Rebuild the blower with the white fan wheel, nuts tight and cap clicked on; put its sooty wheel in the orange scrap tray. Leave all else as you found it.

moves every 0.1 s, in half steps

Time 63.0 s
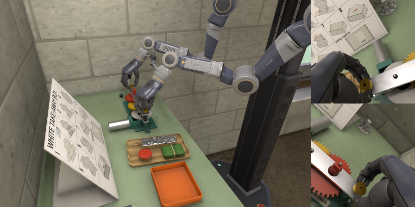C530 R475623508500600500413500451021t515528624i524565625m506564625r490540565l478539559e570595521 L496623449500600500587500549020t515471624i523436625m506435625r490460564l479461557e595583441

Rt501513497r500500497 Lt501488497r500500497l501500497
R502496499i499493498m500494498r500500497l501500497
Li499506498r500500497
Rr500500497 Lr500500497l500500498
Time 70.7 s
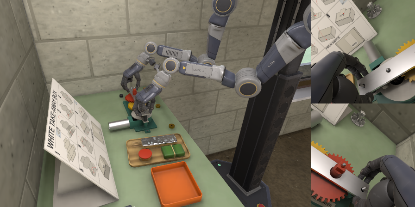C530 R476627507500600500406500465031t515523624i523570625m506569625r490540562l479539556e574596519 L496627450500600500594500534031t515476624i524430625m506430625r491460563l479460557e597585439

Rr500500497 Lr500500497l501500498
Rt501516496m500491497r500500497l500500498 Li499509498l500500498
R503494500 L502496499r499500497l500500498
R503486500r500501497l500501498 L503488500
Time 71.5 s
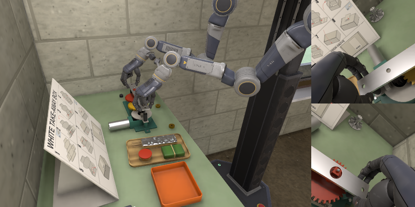C530 R476619507500600500406500465031t515523624i523570625m506569625r490541557l479540552e572596519 L496619450500600500594500534031t515476624i524430625m506430625r490459557l479460553e596585440

R503450500 L502452499
R502468499 L503468500r500499499l500499499
hold
Rr500501499l500501500
Lr499499499
R504496499 L504496499
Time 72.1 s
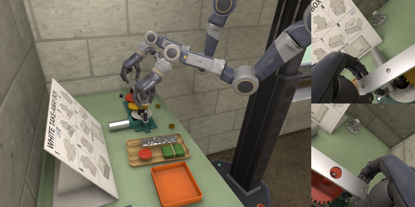C530 R476614507500600500406500465031t515523624i523569625m506569625r490543556l478542551e569595520 L496614450500600500594500534031t515476624i524431625m506430625r490458556l478458552e595584440

R515486496 L515486496
R531478494 L532480493
R560486490 L560486490
R586500487 L583502487
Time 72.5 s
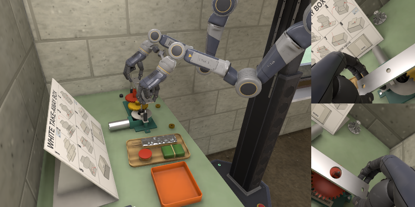C530 R482612506500600500406500465031t515523624i523569625m506569625r490543556l478542551e574596518 L502612449500600500594500534031t515476624i524431625m506430625r490458556l478458551e600587439

R593518487 L595522486
R589536485 L589538485
R576558487 L577558486
R564572491 L563572490
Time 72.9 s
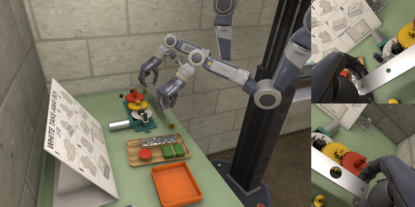C530 R501619503500600500406500466031t515523624i523569625m506569625r490543556l478542551e596596509 L521620446499600500594501534031t515476624i524431625m506430625r490458556l478458551e616594431

R550584492 L547584492
R536586495e551484468 L535586493
R520576497e529488478 L522576496
R509560498 L510560500
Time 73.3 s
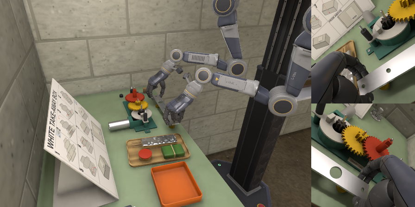C530 R509637502500600500406500465031t515523624i523569625m506569625r490543556l478542551e608593502 L529637445500600500594500534031t515476624i524431625m506430625r490458556l478458551e626597424

R503540500 L503540500
R503524500t500512498i499493499m500494498 L503524500t501488497i499506499m500507498
R503510500t500504499i500498499m500498499 L503510500t500496500i500502500m500502500
R503502500t500499500i500501500m500501500 L502504499t500501500i500499500m500499500
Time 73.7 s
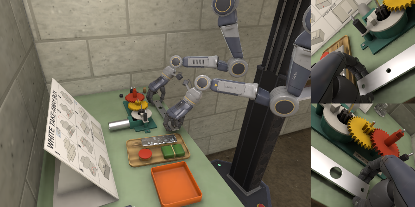C530 R509644502500600500406500465032t515523624i523570626m506569625r490543556l478542551e609592502 L529644445500600500594500534032t515477624i524430625m507430625r490458556l478458551e627597424

Rt500498500i500502500m500502500 Lt500502500i500498500m500498500
Rt500497500i500503500m500503500 Lt500503500i500496500m500496500
Rt500496500i500504500m500504500 Lt500504500i500496500m500496500
Rt500495500i500506500m500506500r500500503l501498502 Lt500504500i500495500m500495500r500500503l500501502
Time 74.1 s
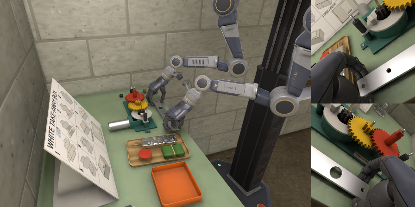C530 R509644502500600500406500465038t515520624i523573625m506573625r490543556l478542551e609592502 L529644445500600500594500534039t515480624i524427625m507426625r490458556l478458551e627597424

Rt500497500r500499504l500499503 L503498500r500501503l501503503
Rr500498507l501498506 Lt500502500r500502507l501502505
R502496499r500499504l500499505 L503498500r500500505l501501503
R502486499r500501503l500499502 L503490500r500501503
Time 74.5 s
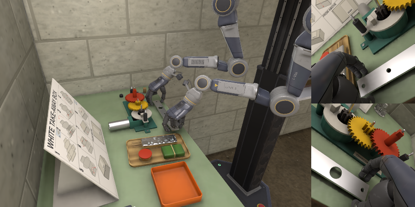C530 R509644502500600500406500465046t515517624i523577625m506577625r490541562l479540556e608592502 L529644445500600500594500534045t515483624i524423625m507423625r490459562l479461556e627597424

R502470499t500505500i500496500m500496500r500499504l500500503 L503482500r500500502l500500502
R496442498i500495500m500495500 L502472499r500500502
R488418494i500495500m500495500 L497462500500502500500t500496500i500504500m500504500r500501503l500500503
R476406491t500504500i500495500m500495500 L480444503500512500500t500495500i500505500m500505500
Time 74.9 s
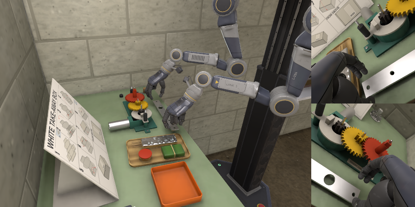C530 R507632501500600500406500465037t515521624i523573625m506573625r490540566l478539559e606593504 L529638445500600500594500534044t515483624i524424625m507424625r490459564l478461558e626597424

R466406488i500496500m500496500 L459430506500524500500i500505500m500505500
R451414485t500503500 L442422509500532500500t500496500i500505500m500505500r500500501
R439428479t500503500i500498500r500500499 L433426511500536500500t500496500i500504500m500504500e435484537
R422458474t500501500r500501500 L430444511500538500500e431480535
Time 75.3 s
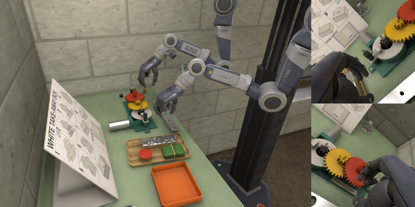C530 R497614498500600500406500465030t515524624i523569625m506569625r490540566l478539559e589597512 L517623447500600500599500512032t515478624i524430625m507430625r490460566l478461559e615594430

R417484470t500503499i500497499m500498499r500500499 L432464509500538500500l501500500
R431498475t500500501i501500500m500499500r500500501 L432480507501538502500t501493499i499504500m500504499r500500498l501500499
R454500482t500500501i500501500m500500501 L435492507501536502500t500498500i500501500m500501500r500499500l501500500
R480500490t500499501m500501501 L451498505500528503500t500493499i500503499m500503499r500500499l500500499
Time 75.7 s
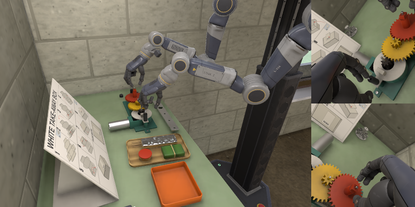C530 R481613493501600500406501465028t515525625i524568625m506568625r490540566l478540559e572596518 L501618449500600500599500484024t515472624i523434625m506433625r490460565l479461559e601589434

R496498495 L468500504500520503500t500502500i500498500m500498500r500500501l500500501
L487502503
L498500501500504500500t500504501m500498501
Rr500500499
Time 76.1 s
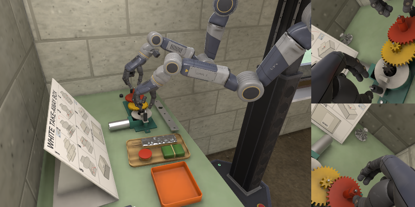C530 R481612492500600500406500465029t515525625i523569625m506569626r490540567l478540559e572596518 L497618450500600500597500475027t515474624i523432625m507432625r490460566l479461560e596586434

L502498499
R503502500 L502502499
R503518500500502500500 L502518499
R501534502500504500500 L502534499
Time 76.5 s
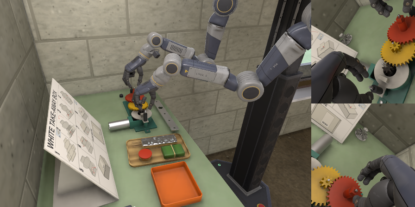C530 R481614493500600500406500466029t515525625i523569625m506569626r490540566l478540559e573596518 L496620450500600500597500475028t515475625i523432625m507432626r490460566l479461560e596586433

R503546500 L503544498
R503548500t500506500i500496500m500495500 L503548498t500495500i500504500m500505500
R503536500i500489500m500494500 L503536498t500494500i500510500m500506500
R503520500t500506499i500490500m500494499 L502520499t500494500m500506500
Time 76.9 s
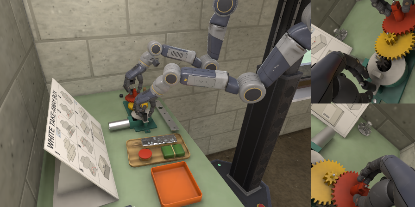C530 R481624493500600500406500467021t515529625i524565626m506565626r490540566l478540559e577597517 L496629449500600500597500475021t515471625i523435625m507435626r490460566l479461560e598587432

R503508500t500506500i500495500m500494500 Lt500495500i500505500m500506500
Rt500504499i500500499m500498499 Lt500495500i500503500m500505500
Rt501509498i499497499m500497499r500500498l501500499 Lt500498499m500501499
Rt501513496i499495498m500496498r500500497l501500497 Lt500494498i500504499m500502498r500500498l500500498
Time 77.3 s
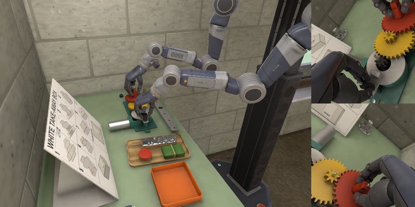C530 R481625493500600500406500467015t515531625i524561625m506561625r490540565l479540559e577597517 L496631449500600500597500475012t515468625i524441626m507440626r490460566l479461560e598588432

Rt501510497m500497498 Lt501491497i499505498m499503498r500500497l501500497
R502498499t501510497i499494498m500495498r500500497 L502500499t501493498i499504498
R502496499r500500497l500500498 L502498499t501492498r500500497l501499497
R502482499l501500498 L502486499i499504499r500500497
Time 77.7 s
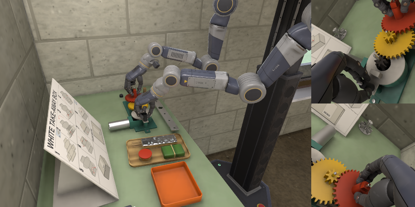C530 R481625493500600500406500467014t515532624i524561625m507561625r490540562l479540556e577597517 L496631449500600500597500475010t515467624i523442625m506441625r490460563l479461557e598588432

R502466499m499496499r500500497l500501498 L502472499t501491497i499505498m500503499l500500498
R502452499l500501498 L503458500i499506498r500500497l500500498
R503444500t501512496r500501497l500500498 L503448500t501490497i499507498l500500498
R503442500t501514496i499493498m500495498l500501498 L502446499t501491498i499506499r500499497l500499498
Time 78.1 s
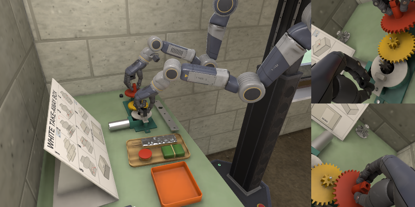C530 R481616493500600500406500467013t515532624i523560625m506560625r490540559l479540554e574596518 L496623449500600500597500475009t515466624i524442625m506441625r490460560l479460554e597587433

R505444504t501515496l500501498e473494513 L508450497l500499498
R523454527i499492498r500501499e496498511 L532466486r500499498l500499498
R544472554l500501499 L557486476i499506498r500499498
R558502569m500494497r499501499 L572520473
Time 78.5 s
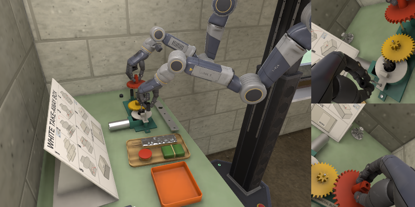C530 R483607497500600500406500467013t515533624i524561626m506561625r490541557l478541552e574596519 L500616447500600500597500475009t515466624i524442626m506441625r490459557l478459552e600589432

R559532571 L571550474t502489497i499507497m500504499r500499499l500499499
R550562562 L551578478t502491497m500503499r499498499
R539582551r500502499 L529590485i499506498
R532592546 L514582492
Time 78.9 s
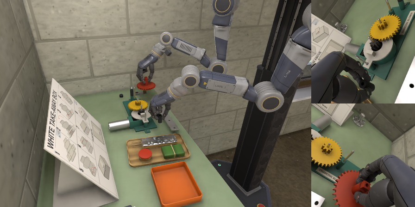C530 R496619513500600500406500467013t515533625i524561626m506561625r490542556l478542551e589597512 L513630442500600500597500475009t515466624i524443625m506441625r490457556l478458551e613594427

R533592543 L508564497
R526580531 L504542499
R516564518 L504524499t501494498i499505498m500502499
R508542507 L503510500t500498500i499502500m500501500
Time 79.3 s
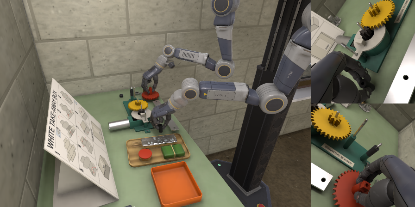C530 R500637520500600500406500467013t515533625i524561626m506561625r490543556l478542551e596596506 L514641442500600500597500475009t515466624i524442626m506441625r490457556l478458551e616595426

R504524499t501511497i499494498m500495498 Lt500501500i500499500m500499500
R502510499t500504499i500498499m500498499 L502500499t500502500i500497500m500498500
Rt500499500i500501500m500501500 Lt500503500i500496500m500496500
Rt500498500i500502500m500502500 Lt500504500i500495500m500495500
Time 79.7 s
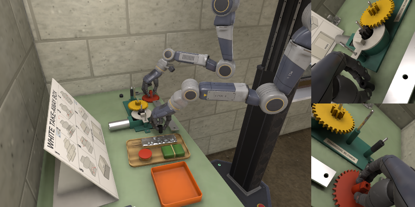C530 R501640520500600500406500467014t515532625i524561626m507561625r490543556l478542551e596596506 L514642442500600500597500475013t514468624i524440626m506440625r490457556l478458551e616595426

R503500500t500497500i500504500m500503500 Lt500506500i500492500m500493500r500502504l501502503
Rt500496500i500504500m500504500 Lr500501504l501503504
Rt500494500i500507500m500506500r500498503l500498503 Lr500502507l500502504
R502498499i500505500r500499503l500499503 Lr500500504
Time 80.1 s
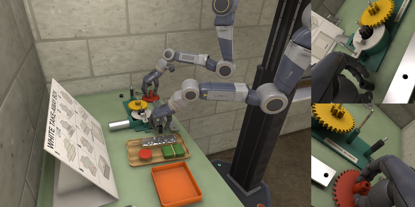C530 R501641520500600500406500467024t515527625i524566626m507566625r490543556l478542552e596596506 L514642442500600500597500475026t514474624i524432626m506433625r490459560l478460554e616595426

Rr500498507l500499504 Lt501501500m501499500r500500504l500500502
R502496499t500499500r500499503 L503498500r500500502
R502484499r500500502l501498504 L503490500r500500502l501500502
R503472500r500500502 L503482500r500500502
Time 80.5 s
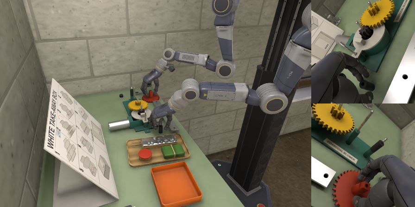C530 R500639520500600500406500467030t515524625i524569626m507569625r490541562l478540556e596596506 L514641442500600500597500475028t515475624i524432626m507432625r490459564l478460557e616595426

R503460500l501499503 L502472499l501500502
R502450496t500497500i499503500m500504501 L502464496r500501501
R494438479500496500500r500500502 L510452480r500501501l500500502
R488432461500490500500m500503500r500500502l500500501 L518442458
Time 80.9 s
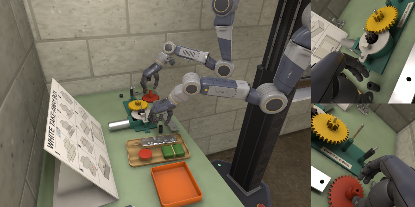C530 R500629518500600500406500466034t515522625i524571626m507572626r490541564l479539559e595596507 L515633440500600500597500475028t515475624i524432626m507432625r490460566l479461559e615595426

R483432445500484500500 L524440439e507502500
R480436435500480500500r500499501 L528442428
R477442427500480500500 L530444427
R476452423500478500500 L530444427
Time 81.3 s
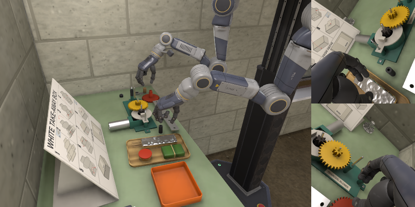C530 R495615505500600500411500454036t515521625i523572626m507572625r490540566l478539560e586597513 L520620426499600500597500475028t515475624i524432626m507432625r490460566l478460559e617595425

R474472417500476500500 L528446428
R472496413499474498500 L526450432
R473520418498476501500 L521462449
R478536429498480501500 L516474465
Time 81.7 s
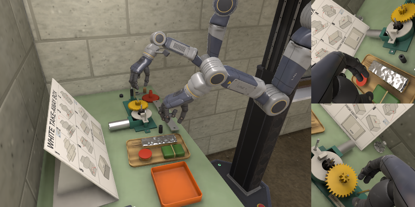C530 R489614486501600501421501438036t515521625i523572626m507572625r490540566l478539560e575596517 L525610412500600500597500475028t515475624i524432626m507432625r490460566l478460559e614595423

R486538448498486501500e482496509 L509484483
R492528466498490501500
R496514485
hold
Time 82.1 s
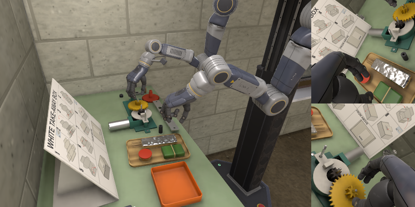C530 R486620478500600500427501432036t515521625i523572626m507572625r490540566l478539560e572596519 L526608410500600500597500475028t515475624i524432626m507432625r490460566l478460559e613595423

hold
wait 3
R501498502
L501500502
hold
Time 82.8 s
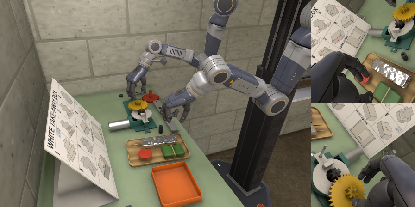C530 R486620478500600500426500432036t515521625i523572626m507572625r490540566l478539560e572596519 L526609410500600500597500475028t515475624i524432626m507432625r490460566l478460559e613595423

L502500499
hold
R503502500
R503514500
R500526500
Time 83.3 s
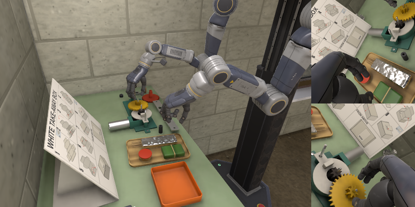C530 R486622478500600500427500432036t515521625i523572626m507572625r490540566l478539560e573596518 L526609410500600500597500475028t515475624i524432626m507432625r490460566l478460559e613595423

R500536500
R503538500t500506500i500495500m500496500
R503530500i500489500m500489500
R503518500t500506500i500494500
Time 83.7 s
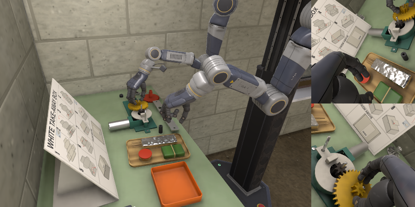C530 R486629478500600500427500432028t515525625i523568626m507568625r490540566l478539560e575596518 L526609410500600500597500475028t515475624i524432626m507432625r490460566l478460559e613595423

R503508500t500506500i500494500m500495500
Rt500502499i500498499
Rt501508498i500495499m499498499r500500499l500500499
Rt501512497i499493498m499495498r500500497l501500497
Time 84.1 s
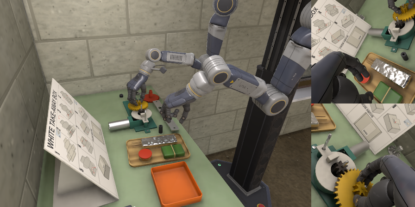C530 R486630478500600500426500432022t515527625i524564626m507564626r490540566l478539559e576596518 L526609410500600500597500475028t515475624i524432626m507432625r490460566l478460559e613595423

Rt502515496i499492498m499493497
Rr500500497
R502496499t502516496i499491498r500500497l501500497
R502482499t501515496m500493498
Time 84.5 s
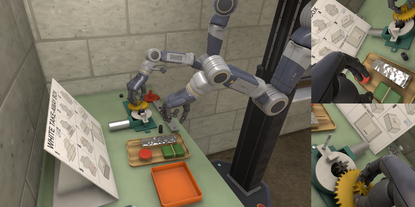C530 R486630478500600500426500432020t515528624i524563626m506563625r490540562l479539556e576596518 L526609410500600500597500475028t515475624i524432626m507432625r490460566l478460559e613595423

R501464502r500500497
R501448502r500501497l500500498
R500436500
R497426502
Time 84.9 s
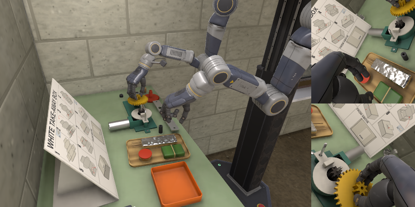C530 R486620478500600500426500432020t515528624i524563626m506563626r490540558l479539553e572596518 L526609410500600500597500475028t515475624i524432626m507432625r490460566l478460559e613595423

R486424508r499501498l500501498
R459448522
R431474535
R417492543t502515496r500501499l500501499
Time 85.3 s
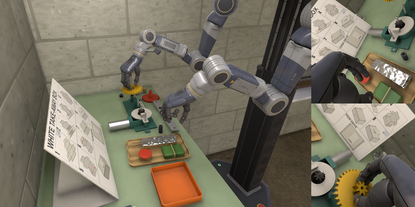C530 R477609483500600500426500432020t514528624i524563626m506563626r490541557l479540552e560592522 L526609410500600500597500475028t515475624i524432626m507432625r490460566l478460559e613595423

R417504543
R429530539
R443554531
R454572525
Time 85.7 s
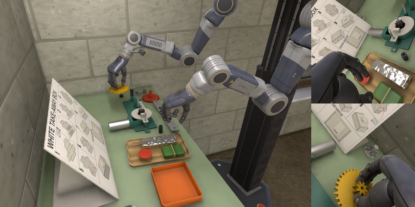C530 R461616491501600500427501432020t514528624i524563626m506563626r490542556l478541551e550587524 L526609410500600500597500475028t515475624i524432626m507432625r490460566l478460559e613595423

R459580522
R461582522
R465580519
R475570514
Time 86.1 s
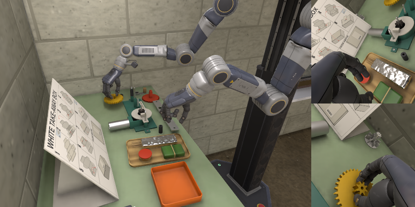C530 R451633496501600500427501432020t514528624i524563626m506563626r490542556l478541551e545584524 L526609410500600500597500475028t515475624i524432626m507432625r490460566l478460559e613595423

R486554508
R497536502
R502520499t502511497i499493498m500495498r500501500l500501500
R503510498t501504499i500498499m500498499l500501500
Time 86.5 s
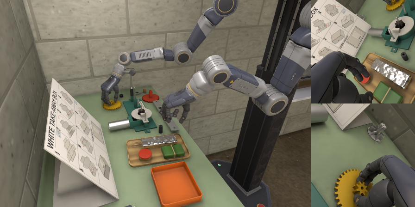C530 R449642497500600500426500432020t515528624i524563626m507563626r490542556l478541551e542583523 L526609410500600500597500475028t515475624i524432626m507432625r490460566l478460559e613595423

R502504499t500499500i500501500m500501500r500499500l500499500
Rt500498500i500503500m500503500r500499500l500499500
Rt500497500i500504500m500504500
Rt500496500i500504500m500505500
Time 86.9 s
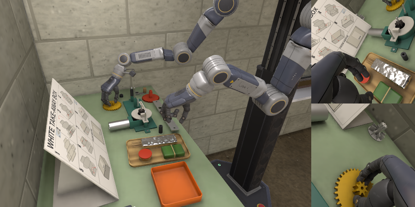C530 R449643497500600500426500432025t515525625i524566626m507566625r490541556l478541551e542583523 L526609410500600500597500475028t515475624i524432626m507432625r490460566l478460559e613595423

Rt500494500i500508500m500508500r500499502l500500503
R504498499t500497500m500506500r500499506l501499503
Rr500499505l501498506
Rl501499505
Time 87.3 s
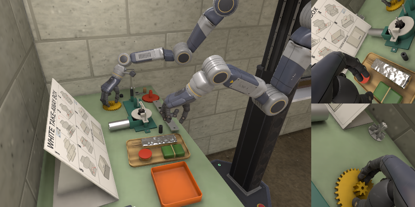C530 R449643497500600500426500432037t514521625i524573626m507573626r490540561l478540555e542583523 L526609410500600500597500475028t515475624i524432626m507432625r490460566l478460559e613595423

R503488500r500500502e496496508
R503472500i500499500r500500502
R511452492r500500502l500500502
R529440475500502500500r500500502
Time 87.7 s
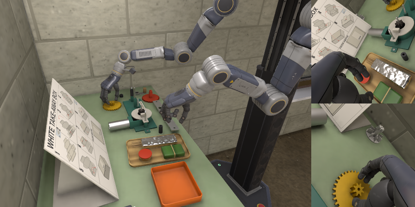C530 R450638497500600500426500432037t514521625i524573626m507573626r490540563l478539558e544583525 L526609410500600500597500475028t515475624i524432626m507432625r490460566l478460559e613595423

R544434462500504500500r500500502
R555436450500506500500r500500502
R563442444500508500500
R566450442502508499500
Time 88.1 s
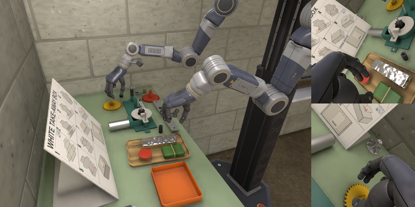C530 R460625487499600500423500436037t514521625i524572626m507573626r490540565l478539560e553589523 L526609410500600500597500475028t515475624i524432626m507432625r490460566l478460559e613595423

R570462439502508499500
R573480437499508498500
R575494433499508498500
R576498432500508500500
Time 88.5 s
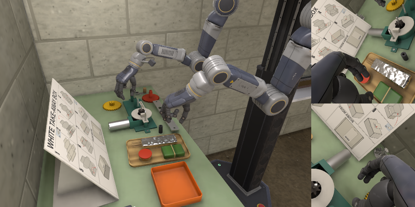C530 R476620473500600500419500441037t514521625i524572626m507573626r490540566l478539560e563594518 L526609410500600500597500475028t515475624i524432626m507432625r490460566l478460559e613595423

R576498435500508500500
R574500436500508500500
R562500446500508500500
R547500459500506500500
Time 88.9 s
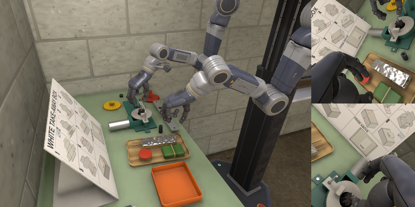C530 R491620460500600500416500446037t514521625i524572626m507573626r490540566l478539560e572596515 L526609410500600500597500475028t515475624i524432626m507432625r490460566l478460559e613595423

R527498477
R513500490
hold
hold
